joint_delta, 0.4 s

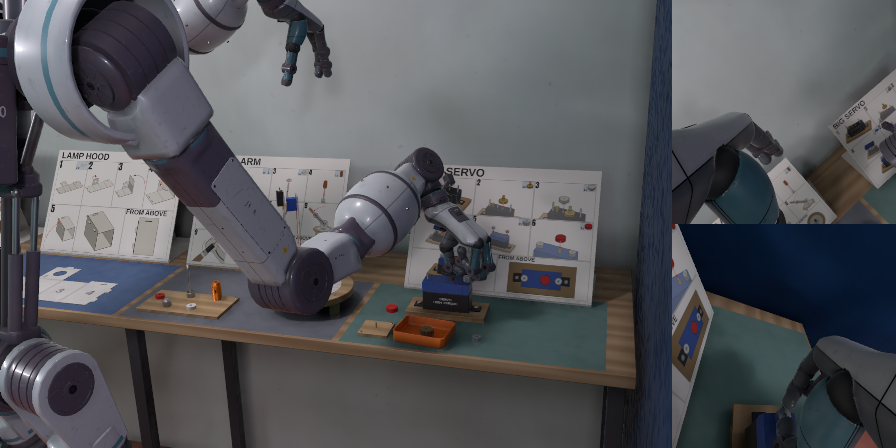R joints 38 9 3 79 -32 -111 89, 684 -441 82, 0 0 -100, -29 -96 0, 3, tips 23 41 133, 27 73 135, 9 56 79. L joints 85 15 -58 109 43 -113 69, 636 -95 513, 0 0 -100, -100 0 0, 119, tips 21 14 152, 30 -130 154, 6 -130 154. Torso joints 553. Base. Camera -726 -1016 704, 80 51 -31, 52 -85 -5

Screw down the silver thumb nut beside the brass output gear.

R461541467564567558386501t500500500i500501500m500500500 L502498500501500497501500 B500500500
